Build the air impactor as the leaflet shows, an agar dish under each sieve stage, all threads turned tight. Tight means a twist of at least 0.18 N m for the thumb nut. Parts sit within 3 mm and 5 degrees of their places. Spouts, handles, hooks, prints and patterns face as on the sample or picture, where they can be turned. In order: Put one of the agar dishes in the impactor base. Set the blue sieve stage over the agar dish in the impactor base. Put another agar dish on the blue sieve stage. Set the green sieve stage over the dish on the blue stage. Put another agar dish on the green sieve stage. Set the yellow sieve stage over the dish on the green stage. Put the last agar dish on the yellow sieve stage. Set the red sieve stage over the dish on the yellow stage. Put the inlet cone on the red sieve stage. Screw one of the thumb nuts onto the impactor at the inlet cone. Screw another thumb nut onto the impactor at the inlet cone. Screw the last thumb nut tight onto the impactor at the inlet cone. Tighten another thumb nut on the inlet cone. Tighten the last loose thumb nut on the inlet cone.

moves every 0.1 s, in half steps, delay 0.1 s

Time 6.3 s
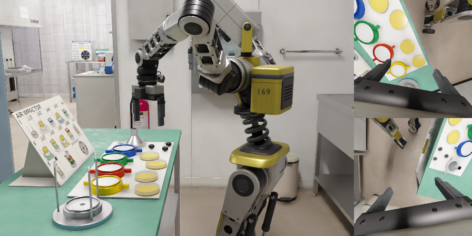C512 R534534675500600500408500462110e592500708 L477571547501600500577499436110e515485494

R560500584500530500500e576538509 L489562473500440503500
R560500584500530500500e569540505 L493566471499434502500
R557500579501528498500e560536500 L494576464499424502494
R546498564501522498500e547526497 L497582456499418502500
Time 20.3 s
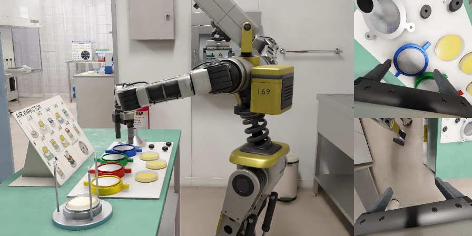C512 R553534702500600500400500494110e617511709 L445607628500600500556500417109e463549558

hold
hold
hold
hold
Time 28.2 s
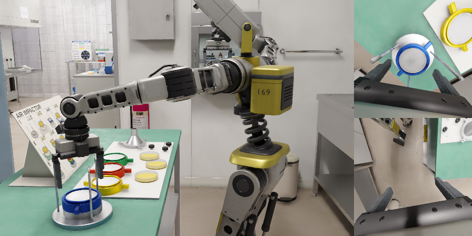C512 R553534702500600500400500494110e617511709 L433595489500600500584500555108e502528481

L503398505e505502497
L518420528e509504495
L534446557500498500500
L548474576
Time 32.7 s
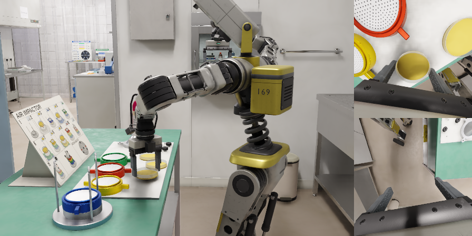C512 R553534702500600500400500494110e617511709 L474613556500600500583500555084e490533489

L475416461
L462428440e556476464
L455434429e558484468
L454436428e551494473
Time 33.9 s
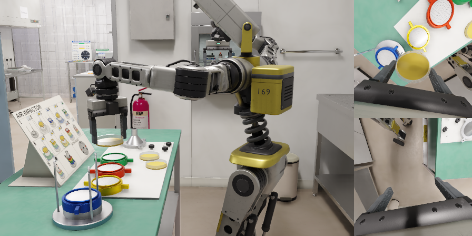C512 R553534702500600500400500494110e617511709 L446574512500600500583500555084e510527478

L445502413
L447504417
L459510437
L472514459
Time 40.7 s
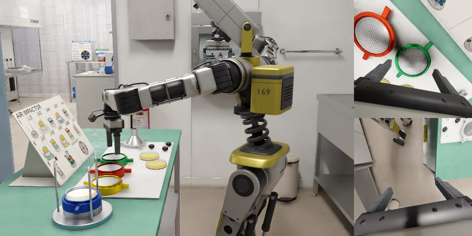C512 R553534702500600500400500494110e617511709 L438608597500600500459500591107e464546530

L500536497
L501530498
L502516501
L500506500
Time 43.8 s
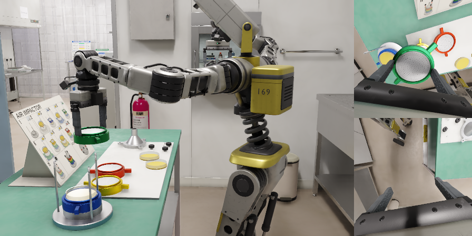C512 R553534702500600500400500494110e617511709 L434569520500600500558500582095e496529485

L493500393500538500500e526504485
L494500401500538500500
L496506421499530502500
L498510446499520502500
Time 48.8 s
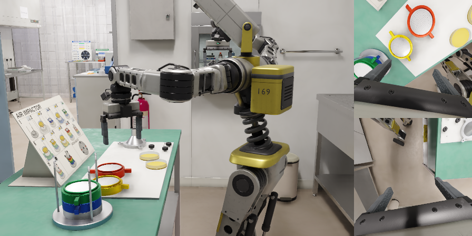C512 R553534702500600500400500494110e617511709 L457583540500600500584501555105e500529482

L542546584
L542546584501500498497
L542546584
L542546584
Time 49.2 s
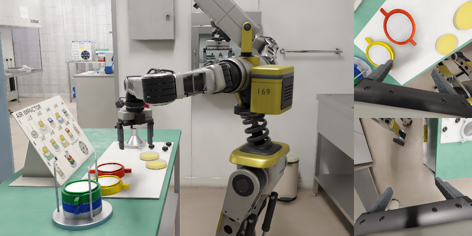C512 R553534702500600500400500494110e617511709 L468594561500600500584500555101e484534494

L542546584e437528573
L540546583502500501497e442528579
L537542575e453534578
L534540565500500500500
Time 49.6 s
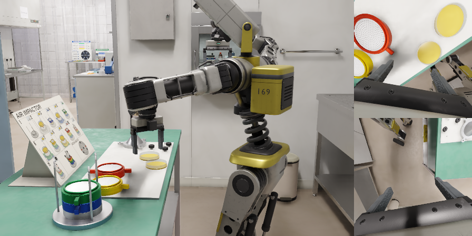C512 R553534702500600500400500494110e617511709 L475603577500600500584500555098e474539506

L524534546
L514528530
L507516514
hold
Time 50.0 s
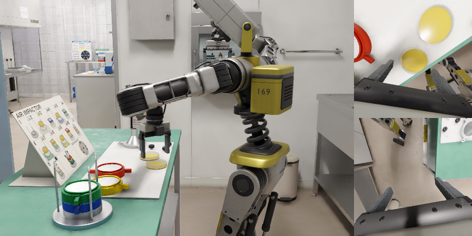C512 R553534702500600500400500494110e617511709 L481611589500600500584500555098e468546519

hold
hold
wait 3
L501514498
L501526498
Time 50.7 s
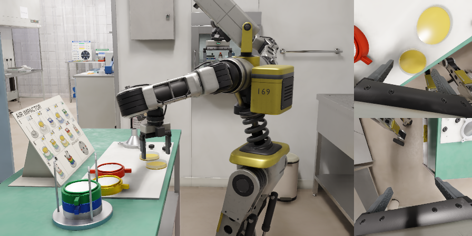C512 R553534702500600500400500494110e617511709 L481611589500600500584500555098e468546518

L500530497
L500526500
L500522500
L500520500
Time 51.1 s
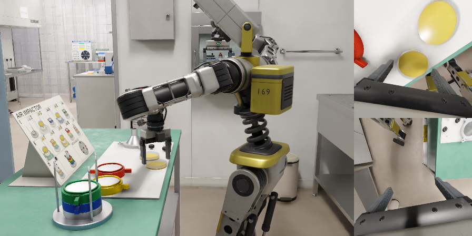C512 R553534702500600500400500494110e617511709 L481617588500600500584500555098e468548519

L500512500
hold
L500500500
L500500500500500500485
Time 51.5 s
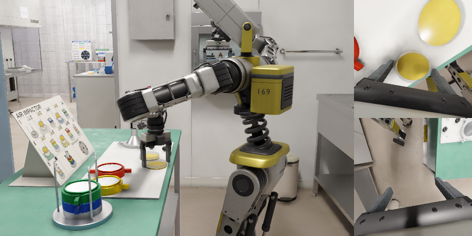C512 R553534702500600500400500494110e617511709 L481620588500600500584500555098e469549519

hold
hold
L500500500500500500497
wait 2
L500476500
L500448497
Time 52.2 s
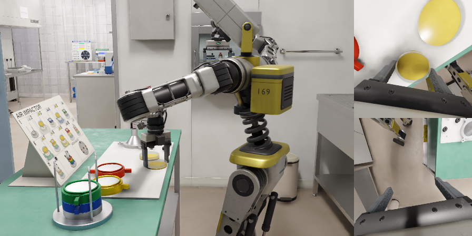C512 R553534702500600500400500494110e617511709 L481620588500600500584500555085e469549519

L493424486
L485414472
L471426444
L460446423
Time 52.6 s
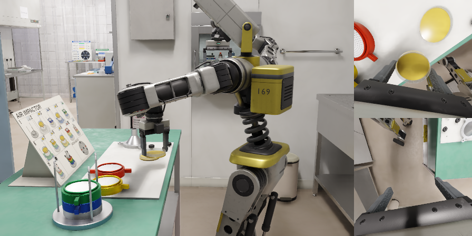C512 R553534702500600500400500494110e617511710 L480605585500600500584500555085e469543514

L455456410
L455458408
L455460408
L453460409
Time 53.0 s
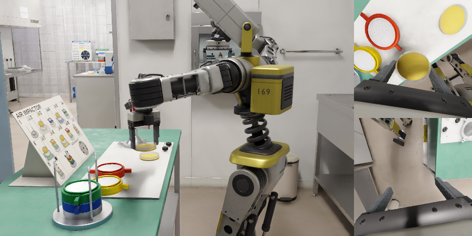C512 R553534702500600500400500494110e617511709 L471594567500600500584500555085e482535496

L453458409
L453458409
L455458408e554490467
L455460408e547498474
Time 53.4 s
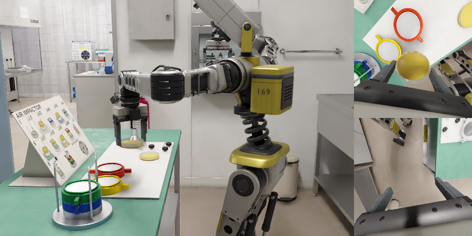C512 R553534702500600500400500494110e617511710 L460584544500600500584500555085e500529482

L453462409e537502481
L453464409
L453470406
L451478402
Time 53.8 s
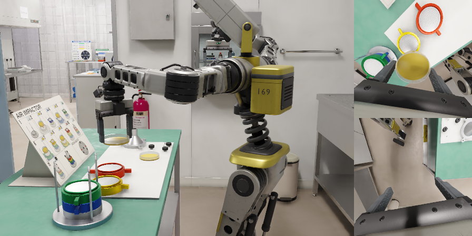C512 R553534702500600500400500494110e617511709 L451577527500600500584500555085e505529480

L451490402500500500500
L451498402
L450500404
L453502409
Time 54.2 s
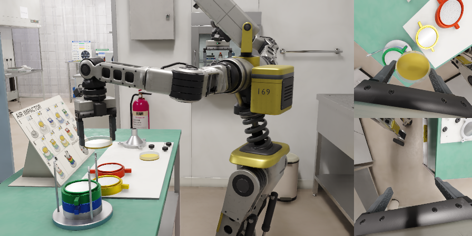C512 R553534702500600500400500494110e617511709 L441574506500600501584499555085e507528479

L464510431
L476514454
L487510479
hold
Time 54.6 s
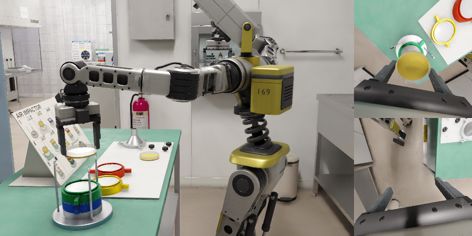C512 R553534702500600500400500494110e617511709 L433576490500600501584499555085e504528480

hold
hold
hold
hold
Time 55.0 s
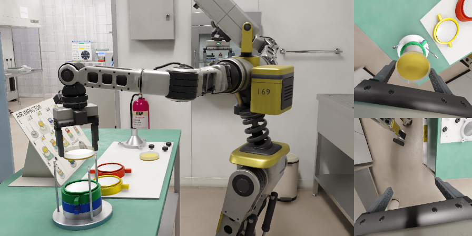C512 R553534702500600500400500494110e617511709 L433576489500600500584500555085e504528480

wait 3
L500524500
L500550500e503510497
L500576500
L499586502
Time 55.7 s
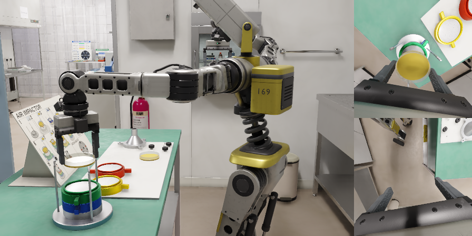C512 R553534702500600500400500494110e617511709 L433583489500600500584500555085e504528480

L500574500
L500550500
L500532500
L500522500
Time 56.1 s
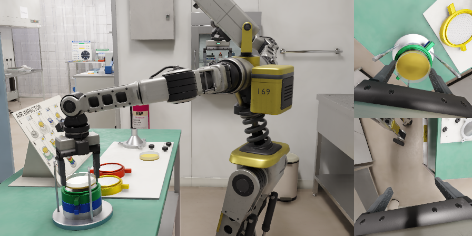C512 R553534702500600500400500494110e617511710 L433597489500600500584500555085e503529481

L500512500
hold
hold
hold
L500500500500500500512
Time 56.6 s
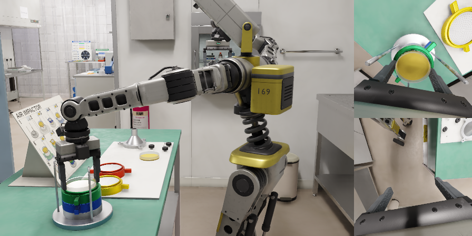C512 R553534702500600500400500494110e617511710 L433600489500600500584500555085e503529481

hold
hold
hold
L500486500
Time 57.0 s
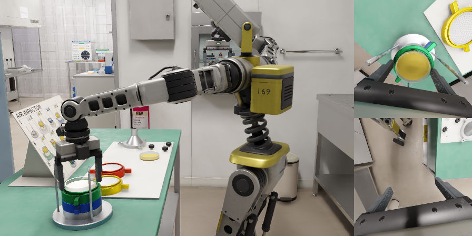C512 R553534702500600500400500494110e617511710 L433600489500600500584500555097e503529481

L500464500
L500434500
L500408500
L501402514500492500500
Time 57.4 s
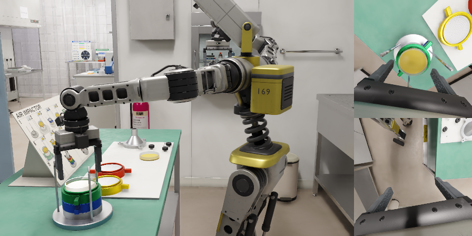C512 R553534702500600500400500494110e617511710 L433589489500600500584500555097e504528480

L508414538498480499500
L514444564498466499500
L520478589500452500500e493508502
L522500604500442500500
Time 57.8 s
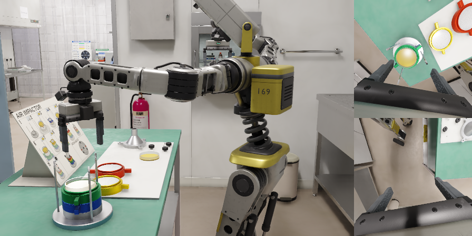C512 R553534702500600500400500494110e617511709 L435574499500600500572501569097e504528480

L523506610500440500500
L524520606501436498503
L522540596501430498500
L517568574500428500508
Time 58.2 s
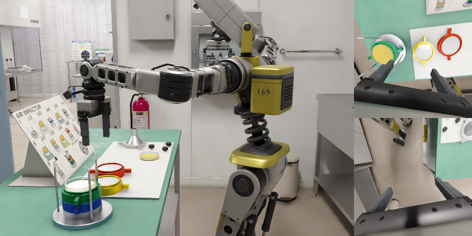C512 R553534702500600500400500494110e617511709 L440577522500600500534500594100e500529482

L510592545500432500500
L506600524500438500505
L504596514500446500500
L502580510502458501500
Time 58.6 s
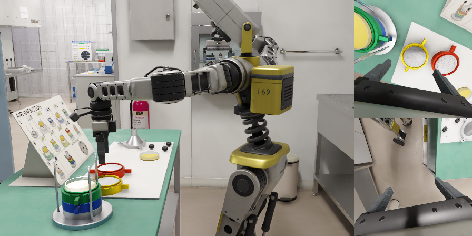C512 R553534702500600500400500494110e617511709 L442596531501600500486500599110e496530485

L501560506502474501500
L500536503499488502500
hold
L502502501500500500500
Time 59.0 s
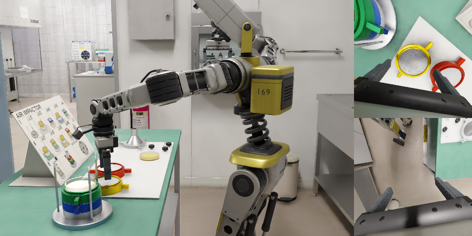C512 R553534702500600500400500494110e617511709 L442607533500600500469500595110e493531486

hold
hold
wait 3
L498516499
L498532499
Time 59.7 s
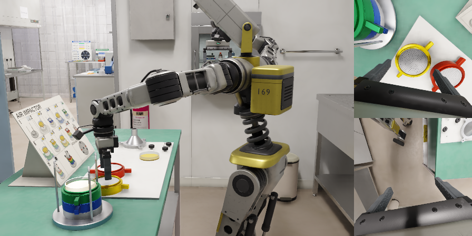C512 R553534702500600500400500494110e617511709 L442608533500600500470500595110e493531486

L500536500
L500528500
L500516500
hold
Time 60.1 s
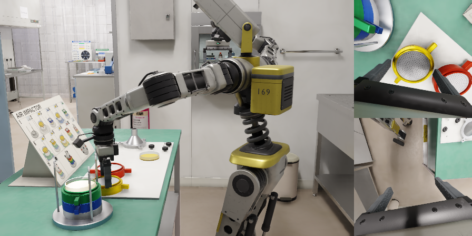C512 R553534702500600500400500494110e617511709 L442614533500600500470500595110e491532488

hold
L500500500500500500477
hold
hold
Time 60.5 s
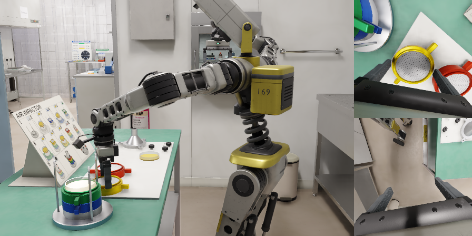C512 R553534702500600500400500494110e617511709 L442615533500600500470500595096e491532488

hold
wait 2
L500474500
L500446500
L499416502
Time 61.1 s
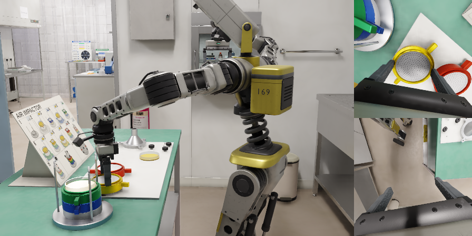C512 R553534702500600500400500494110e617511709 L442611533500600500470500595096e492532487

L500396500
L499386502
L499386502
L500388500
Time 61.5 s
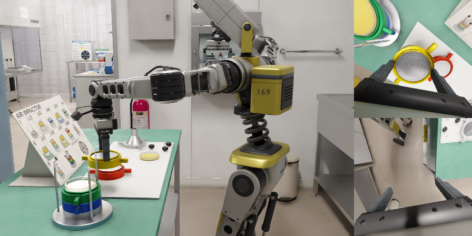C512 R553534702500600500400500494110e617511709 L442589533500600500470500595096e495529485

L500396497500502500500
L497424485500514500500
L493456468501530498500e505504494
L488482446501546498500e515504489
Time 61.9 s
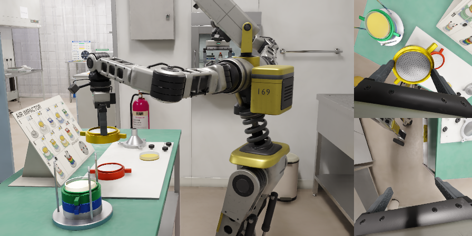C512 R553534702500600500400500494110e617511709 L441570530500600500477500597096e495529485

L482494428500560500500e524502484
L481500419500568500500e526498485
L484502419500570500500e523498488
L483500421500570500500e519500490
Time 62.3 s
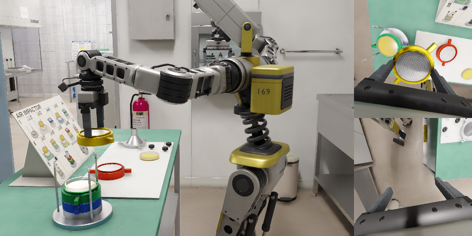C512 R553534702500600500400500494110e617511709 L438569515501600500521499598096e500529482

L483500421500570500500
L483500421500570500500
L483500423499568502500
L487506437499556502500
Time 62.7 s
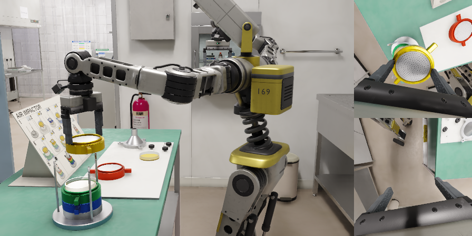C512 R553534702500600500400500494110e617511709 L434569496500600500571500570096e503529481

L491512454500540500500
L495508475500522500500
hold
hold
